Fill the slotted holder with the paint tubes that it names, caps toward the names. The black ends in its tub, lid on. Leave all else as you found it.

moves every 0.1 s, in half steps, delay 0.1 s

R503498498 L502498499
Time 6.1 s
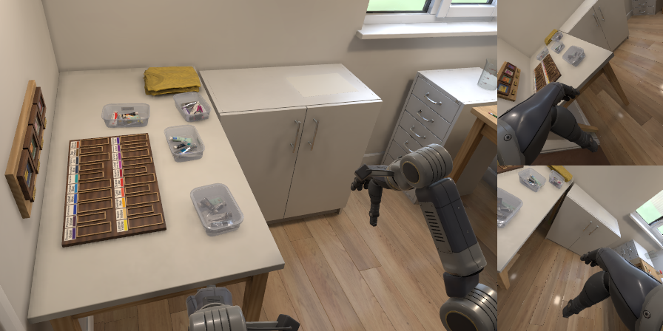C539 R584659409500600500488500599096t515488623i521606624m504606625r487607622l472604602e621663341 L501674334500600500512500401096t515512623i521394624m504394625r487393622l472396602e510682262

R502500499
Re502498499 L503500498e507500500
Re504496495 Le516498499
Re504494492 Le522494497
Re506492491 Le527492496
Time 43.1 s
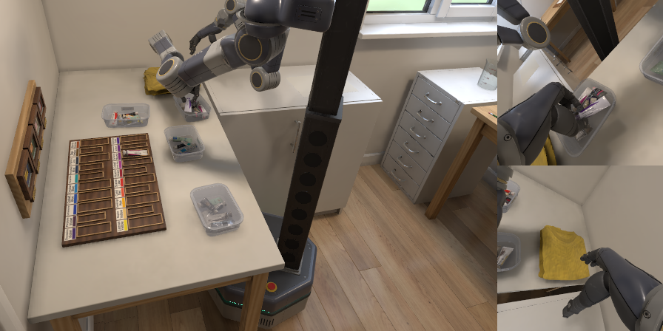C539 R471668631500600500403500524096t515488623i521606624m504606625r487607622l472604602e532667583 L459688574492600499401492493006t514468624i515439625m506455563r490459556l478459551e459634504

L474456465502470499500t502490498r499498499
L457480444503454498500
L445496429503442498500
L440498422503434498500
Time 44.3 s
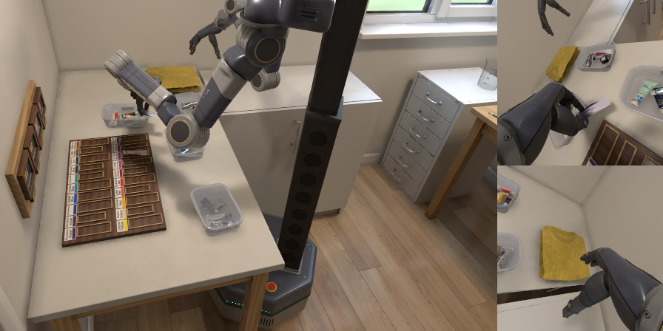C539 R471668631500600500403500524096t515488623i521606624m504606625r487607622l472604602e532667583 L423682529494600499488498401006t515468624i515439625m506455563r490457556l478458551e477653458

L449518438502444503500
L462528451502458503500
L478536471499474503500
L492536488
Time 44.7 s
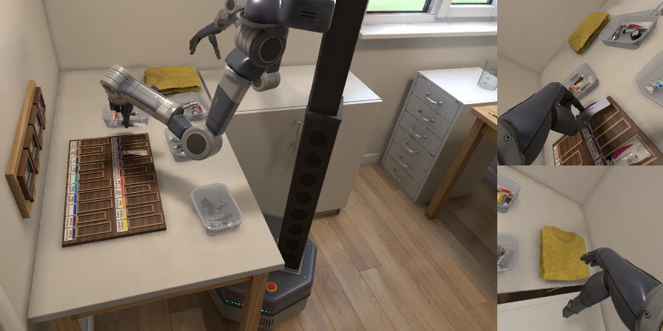C539 R471668631500600500403500524096t515488623i521606624m504606625r487607622l472604602e532667583 L414687518493600499520500402006t515468624i515439625m506455563r490457556l478458551e483656457

L501526497498498501500
L502514499
hold
L503500501
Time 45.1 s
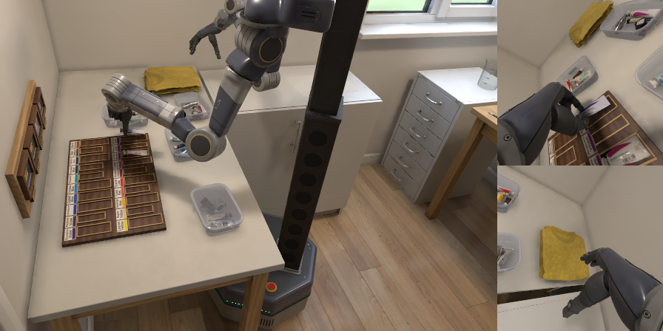C539 R471668631500600500403500524096t515488623i521606624m504606625r487607622l472604602e532667583 L413692517492600498523499403006t515468624i515439625m506455563r490457556l478458551e486658458

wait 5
L503498501
hold
hold
hold
L501502502499502498500
L501508502498504497500
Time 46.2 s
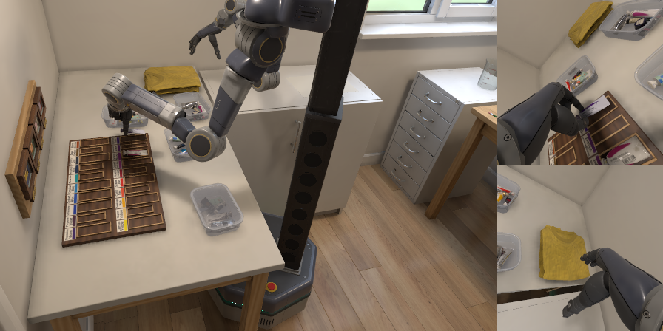C539 R471668631500600500403500524096t515488623i521606624m504606625r487607622l472604602e532667583 L413692518493600497522499402006t515468624i515439625m506455563r490457556l478458551e486658458

L501520502
L502528499
L503524501e502500496
L502512499e499498496
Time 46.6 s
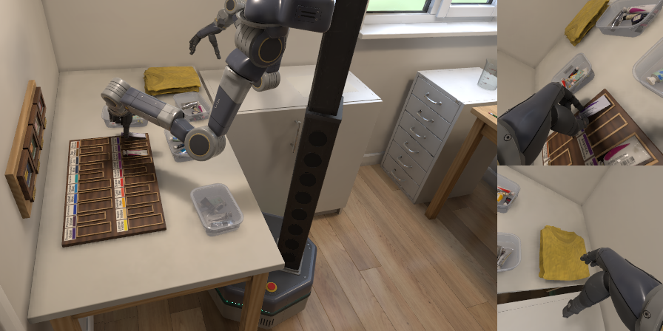C539 R471668631500600500403500524096t515488623i521606624m504606625r487607622l472604602e532667583 L413697518494600497521498402006t515468624i515439625m506455563r490457556l478458551e486658458

L502504499
Lt500492498i501506499
Lt500497499i500502499
L502498499t500501500i500499500
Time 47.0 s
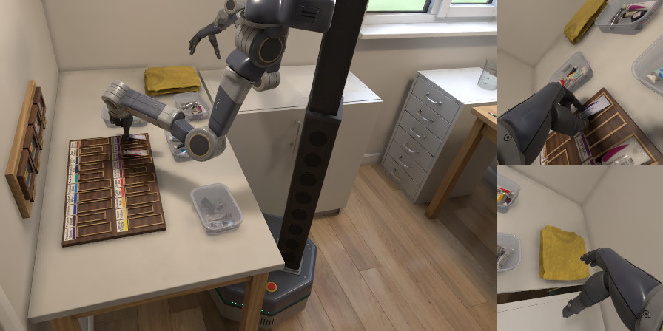C539 R471668631500600500403500524096t515488623i521606624m504606625r487607622l472604602e532667583 L413698518494600497521498402006t515468624i515438625m506455563r490457556l478458551e486658458

Lt501503500i500498500
Lt501504500i500497500
Lt500506500i500496500m500500501r500501501l500500501
Lt500504500i500496500m500501505r500502504l500501504
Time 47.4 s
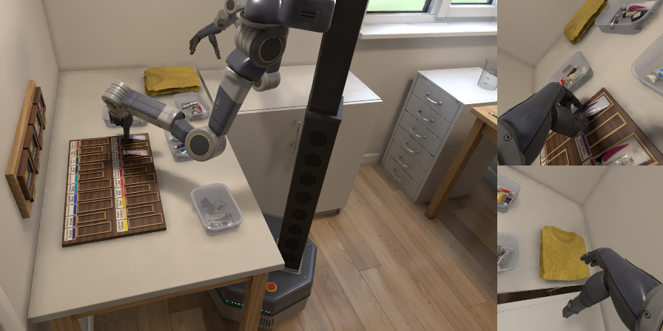C539 R471668631500600500403500524096t515488623i521606624m504606625r487607622l472604602e532667583 L413698518494600497521498402013t515473624i515435625m506455563r490457556l478458551e486658458

Lm500501504l500501503
Lm500501507r500501506l501502505
Lm500500504l501500503
Lm500499504r500500504l500500503
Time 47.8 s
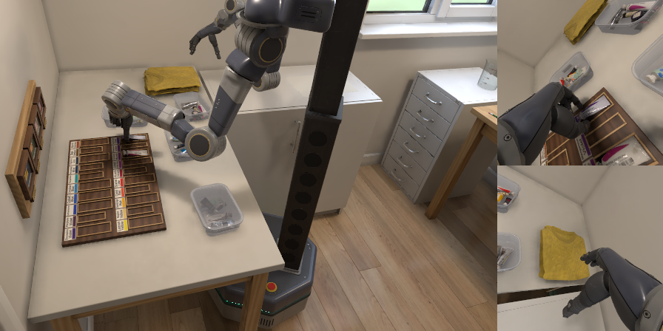C539 R471668631500600500403500524096t515488623i521606624m504606625r487607622l472604602e532667583 L413698518494600497521498402015t515475624i515432625m506457569r490459561l478460556e486658458

Lm500500502l500500502
Lm500501503r500500502
L502498499m500500502r500500502
L502488499m500500502l501500501
L503472501t500497500i500503500r500501501l501501501
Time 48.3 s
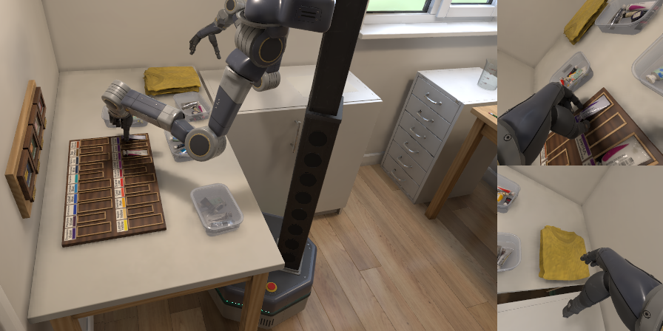C539 R471668631500600500403500524096t515488623i521606624m504606625r487607622l472604602e532667583 L413697518494600497521498402015t515475624i515432625m506457573r490459565l478460558e486658458

L506448506500502500500t500495499i500504499
L515430512502508499500t500498500i500502500
L537442533504520499500t500496499i500503499
L557466556507532500500t500501500i500499500
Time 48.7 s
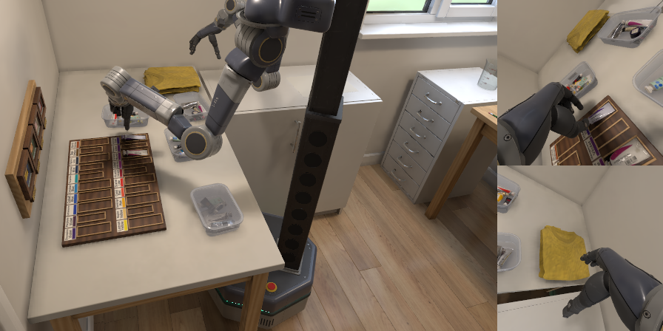C539 R471668631500600500403500524096t515488623i521606624m504606625r487607622l472604602e532667583 L417685522493600499514500401010t515471624i516435625m506457574r490460566l479461559e483656457

L575488575509542496500t500497499i500503499r500500499
L583496584511548495500t501493499i501507499m500500497r500500497l500499498
L585500587511550495500t501492498i501508498l501500497e480496521
L585500587511552495500m500500497r500500497l501499497
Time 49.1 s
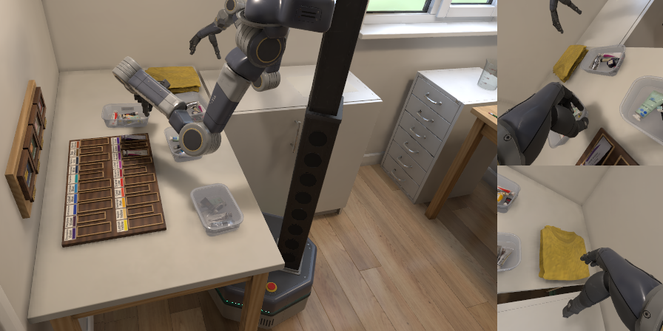C539 R471668631500600500403500524096t515488623i521606624m504606625r487607622l472604602e532667583 L432683537496600507484506401003t516466623i516440624m506457572r490460564l479461558e482657460

L584500585510552493500t499507502i499493502m500500502r500500502l500500502
L585500587509550492500r500500502l500500502
L585498587509550492500l500501502
L584500585509550492500i499498500m500500501r500500501l500500501
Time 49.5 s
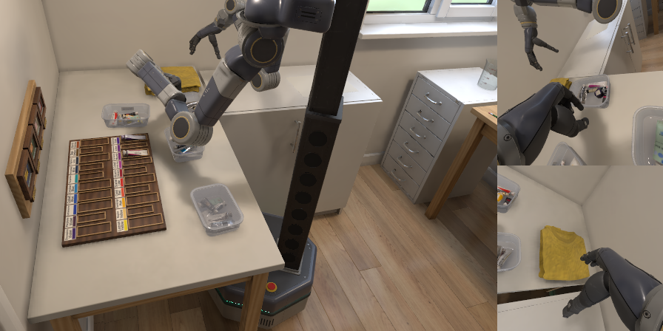C539 R471668631500600500403500524096t515488623i521606624m504606625r487607622l472604602e532667583 L453683559507599513444515418010t515471625i516435626m506457573r490460565l479461558e473653471

L579508582509546492500
L568516572506540491500
L547518548504526495500
L526514524503514498500
